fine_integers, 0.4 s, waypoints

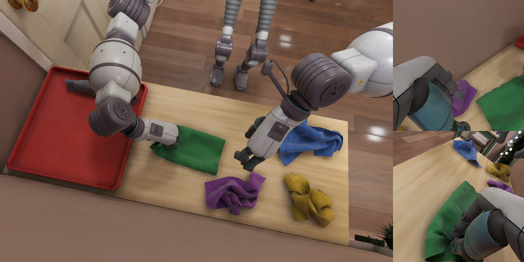R 799 -285 21, 0 0 -100, 3 100 0, 0, tips 23 48 154, 31 66 155, 4 58 153. L 818 -42 173, -5 -16 -99, -97 26 1, 44, tips 21 -26 153, 30 -90 155, 6 -90 154. Base. Camera 980 -177 765, -29 -1 -96, -14 99 3
79932,-28529,2139,-447,-31386,32,0,2340,4769,15359,3099,6587,15538,430,5792,15284,81796,-4155,17281,18228,-23783,1435,4411,2085,-2553,15302,2992,-9011,15467,552,-8995,15424,0,0,0

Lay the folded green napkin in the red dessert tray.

79992,-28547,2233,-450,-31350,60,0,2625,8368,13696,2844,4101,14337,654,5084,14884,81864,-4180,17213,18226,-23779,1424,4445,2100,-2521,15304,2987,-8967,15463,556,-8972,15456,-1,0,0
